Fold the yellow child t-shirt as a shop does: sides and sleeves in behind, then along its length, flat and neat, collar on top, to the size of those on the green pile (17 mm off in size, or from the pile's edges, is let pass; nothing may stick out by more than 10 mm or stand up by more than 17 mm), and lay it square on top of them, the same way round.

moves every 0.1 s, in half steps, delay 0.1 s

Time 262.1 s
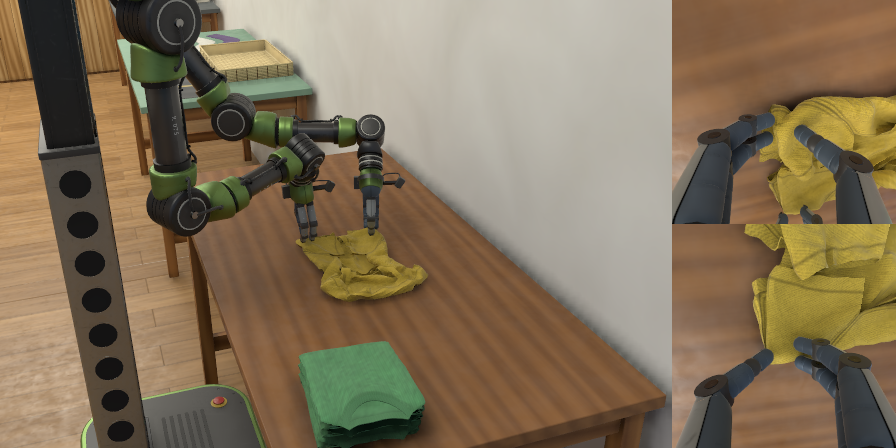C525 R477712680506600493531491405022t500480645i512519646m488519647e417658608 L518711688500600492497492400022t500520646i512481647m488481647e433644712

R499518501 L499518499
R499516501 L497516500
R499512501 L499512499
R499508499 L497508500
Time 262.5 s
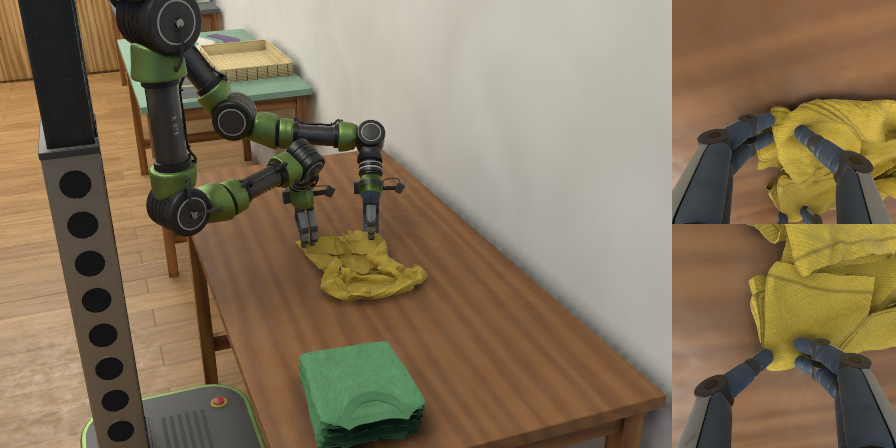C525 R477714681506600493531491405022t500480645i512519646m488519647e417658608 L518714688500600492497492400022t500520646i512481647m488481647e434644712

hold
hold
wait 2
R498502496501500501500t500505500i500495500m500495500 L498500496t500495500i500505500m500505500
R501504493 L498502493503500500500
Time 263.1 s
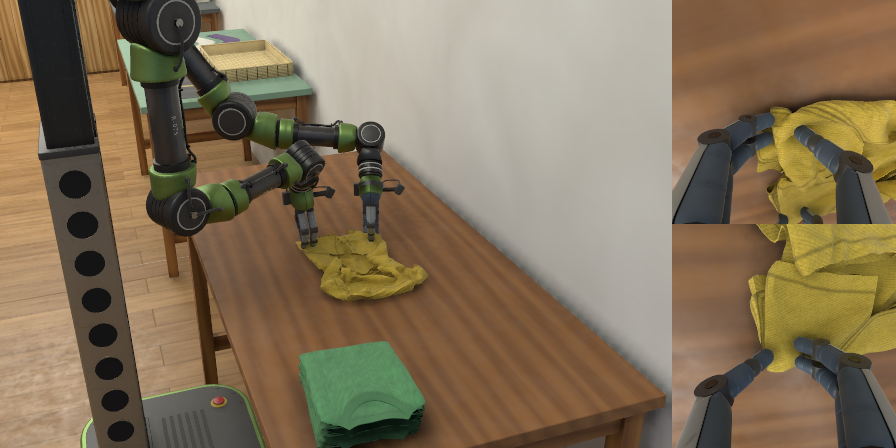C525 R477715681506600493531492405021t500481645i512519646m488518647e417658608 L518715688500600492497492400021t500519646i512482647m488482647e434643712

R501504490504500501500m500495500 L498502490506500500500t500495500i500505500m500505500
R502504489504500501500t500505500i500495500m500494500 L498502490t500495500i500506500m500506500
R501504487504500501500i500495500m500495500 L498502490506500500500t500495500i500506500m500506500
R501504490t500505500i500495500m500495500 L498502490t500495500i500506500m500506500
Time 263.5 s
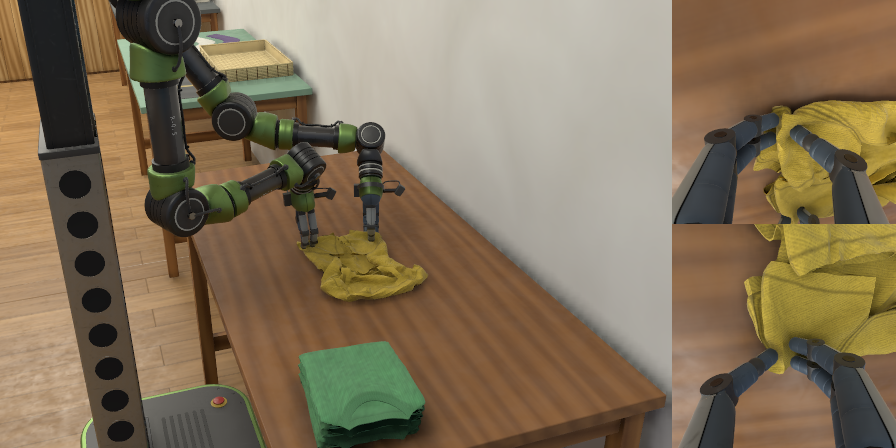C525 R477715679505600496531495405009t500486645i512513646m488512647e416658607 L518715686500600494497494400009t500514646i512488647m488487647e434643711

R500504492t500505500i500495500m500495500 L497502492t500494500i500506500m500507500
R500504494t500505500i500495500m500495500 L498502493t500495500i500507499m500507499
R500504494t500506500i500495500m500495500 Lt500494500i500507499m500508499
Rt500501500i500495500m500494500 Lt500499500i500508499m500508499
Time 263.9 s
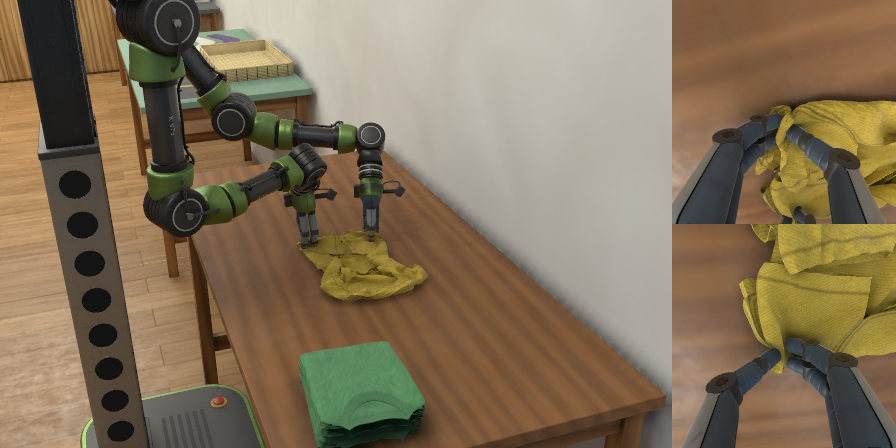C525 R478715678505600497531495405003t500488646i512509647m488509647e415658607 L518715685500600495497495400002t500510646i512492648m488491648e434643711

Ri500494499m500494499 Lt500499499i500505499m500506499
Ri500493499m500493499 Lt500491496i500508496m500508496
Rt500501499i500493499m500498499 Lt500484493i500512494m500512494
Rt500504499i500498499m500497499 Lt500480491i500515493m500515493
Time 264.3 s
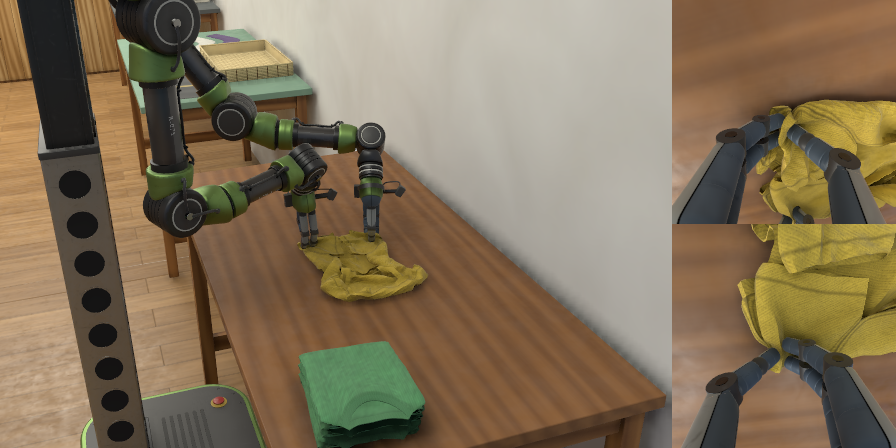C525 R478715678505600497531495405002t500487647i512506647m488506648e415658607 L518715685500600495497495400001t500511646i512493648m488493648e434643710

Rt500510496i500494497m500493497 Lm500514493
Rt500515493i500490495m500489495
Rt500519492i500487494m500486494
Rt500518492
R497500500t500517492 L497498503500498500500
R497494500 L499492504500496500500
R497488500503500500500 L500486506500494500500
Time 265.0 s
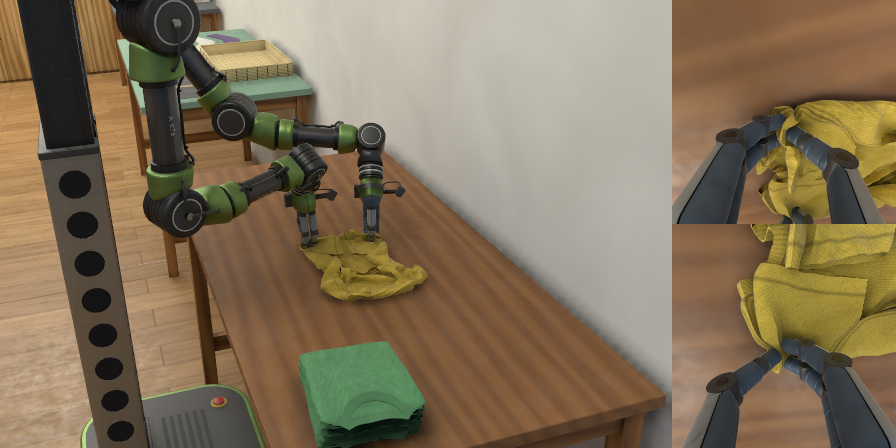C525 R478715678505600496531495405000t500489646i512506647m488506647e415658607 L518715685500600495497495400000t500509646i512494648m488494647e434643710

R497480500 L503480506500492500500
R499476499506500500500 L503474506500490500500t500483492
R499472499 L504470507499490499500
R499470499506500500500 L504470507499488499500
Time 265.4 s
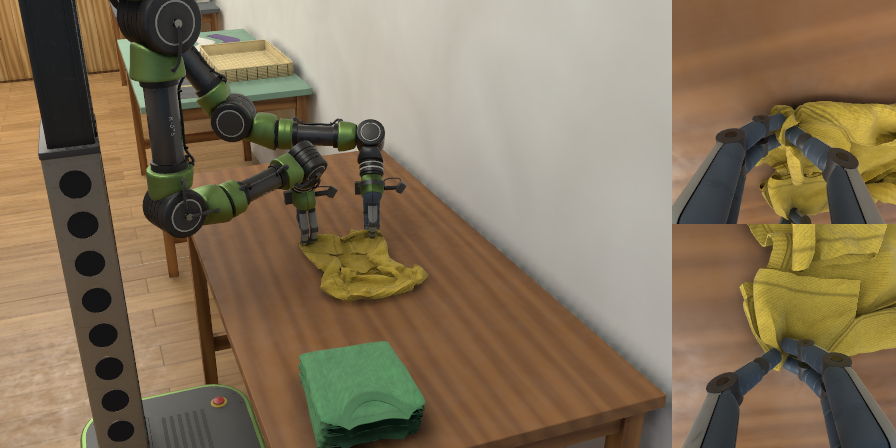C525 R478712678505600498531496405000t500489645i512505647m488505647e415658606 L519712686500600495501495400000t500508646i512494648m488494647e433644711

R499468499506500500500 L506468508499488499500
R499466499 L507466507500486500500
R497464500506498500500 L507464507500486500500
R497464500 L507464507500486500500
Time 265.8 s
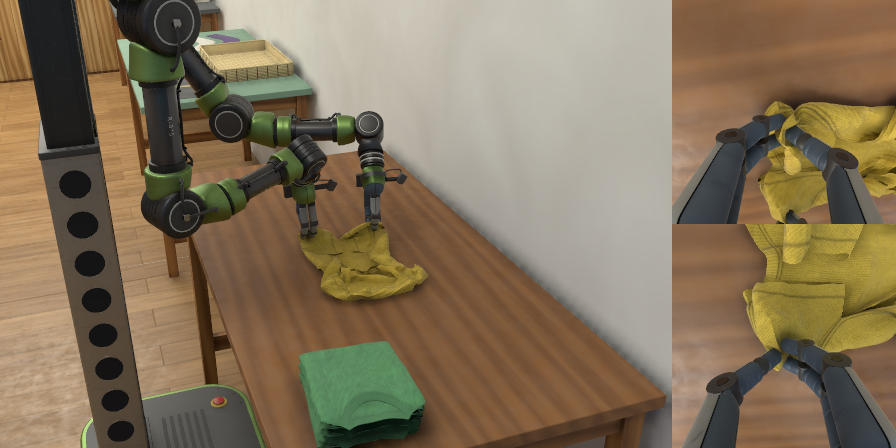C525 R478707678505600501531500405000t500489645i512505647m488505647e414658606 L520706687501600495509495401000t500508646i512494648m488494647e432645711

R497464500506500500500 L506464508499486501500
R499466499506500500500 L507466510499486501500
R499466499506500500500 L507466510499486499500
R499468499506500500500 L507466510499488499500
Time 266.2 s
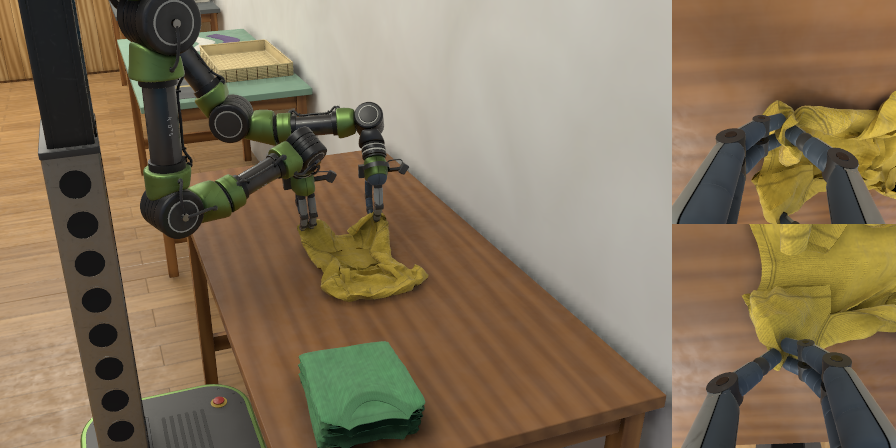C525 R478702678505600504531502405000t500489645i512505647m488505647e414658605 L521702688501600494516494401000t500508646i512494648m488494647e432645712

R497468500504500501500 L506468508500488500500
R497470500504500501500 L504470507500490500500
R499472501 L504474507500490500500
R499478499503500500500 L503476506500490500500
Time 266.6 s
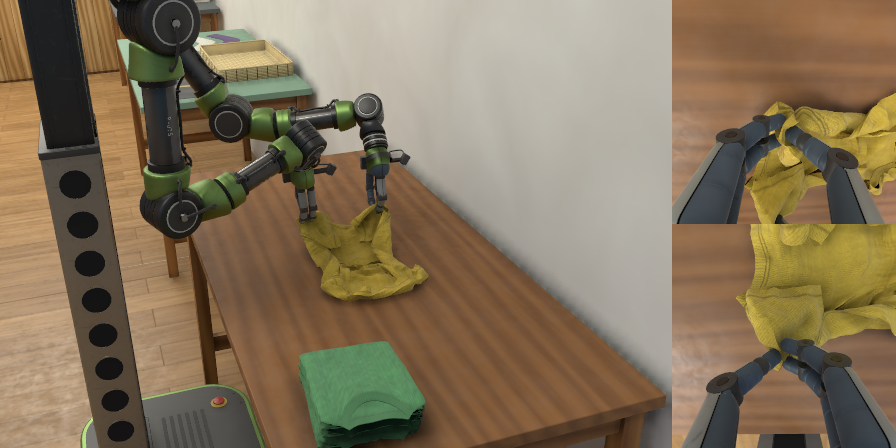C525 R478696678505600507531505405000t500489645i512505647m488505647e414658605 L523696690501600494523494403000t500508646i512494648m488494647e432645712

R499480499503500500500 L502480504500492500500
R499486499503500500500 L501484501
hold
hold
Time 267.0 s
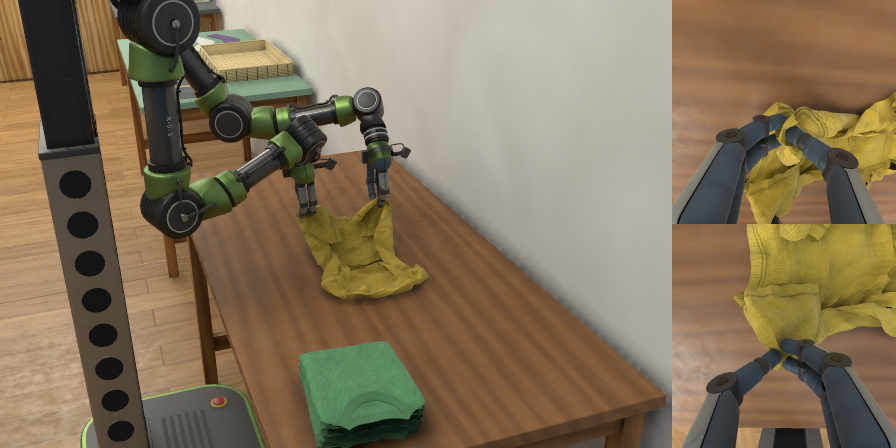C525 R478693678504600508531507405000t500489645i512505647m488505647e414658606 L524693690502600494527494404000t500508646i512494648m488494647e432645713

hold
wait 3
R497494500 L497496500
R497486500e501488501 L499486501e501488501
R497472500e501474501 L499472501e501474501
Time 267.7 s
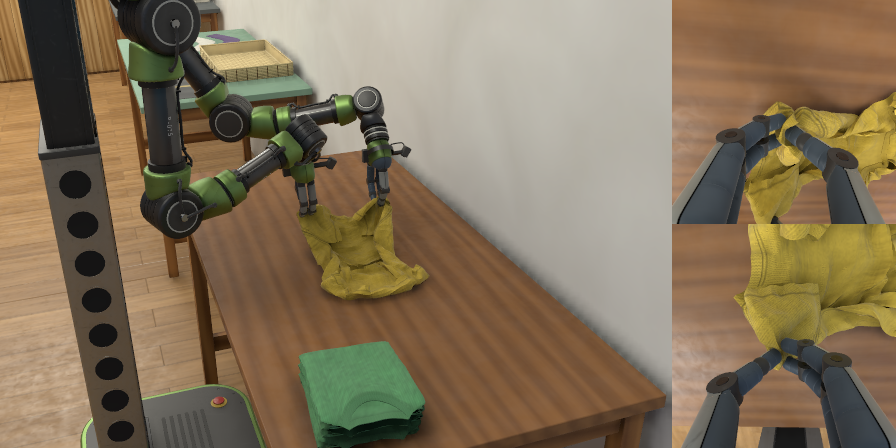C525 R478693678504600509531507405000t500489645i512505647m488505647e414658606 L524693690502600494527494404000t500508646i512494648m488494647e432645713

R499456501e501458501 L499454501e501458501
R497442500e503450503 L497440500e501448501
R497434500e503446503 L497434500e501444501
R497434500e503444503 L497434500e501444501
